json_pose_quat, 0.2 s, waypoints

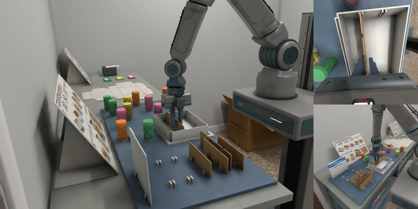R 445 -105 60, 1 0 -100, -100 2 0, 20. Camera 827 777 467, -30 -90 -32, -94 34 -5
{"arm": {"position": [0.445, -0.105, 0.060], "rotation": [0.003, -0.699, 0.715, 0.000], "gripper": 0.020}}

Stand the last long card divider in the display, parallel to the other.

{}
